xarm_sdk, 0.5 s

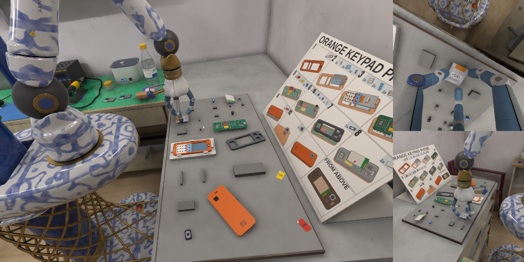R 394 110 44, 0 0 -100, 20 98 0, 43, tips 0 -29 147, 26 15 146, -25 15 147. Base. Camera 373 -513 453, 8 77 -63, 97 -21 -12
arm.set_servo_cartesian([393.7, 110.2, 43.6, -179.8, 0.0, 168.7])
arm.set_gripper_position(254)
arm.move_thumb(0.0, -29.0, 146.9)
arm.move_index(25.6, 14.7, 146.3)
arm.move_middle(-25.3, 14.8, 146.6)
base.move(0.0, 0.0, 0.0)

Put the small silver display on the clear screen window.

arm.set_servo_cartesian([393.8, 114.3, 40.8, -180.0, -0.1, 170.1])
arm.move_thumb(0.0, -29.1, 146.9)
arm.move_index(25.6, 14.2, 146.3)
arm.move_middle(-24.9, 14.2, 146.6)
base.move(0.1, -0.1, 0.0)
